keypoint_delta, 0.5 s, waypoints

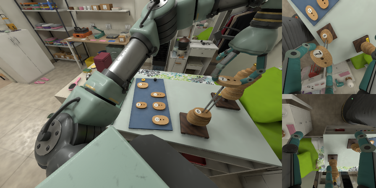R 568 115 -11, 0 100 0, -73 0 68, 142, tips 0 -82 147, 71 41 147, -71 41 147. L 317 200 295, 0 100 -1, 22 1 97, 122, tips 0 112 126, 42 -23 147, -42 -22 147. Base. Head 43 45. Camera 546, 0 71 71, 100 0 0

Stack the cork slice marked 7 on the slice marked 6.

R500500500500500500500500500 L507641539479528399489443444t500500500i475503496m524502496
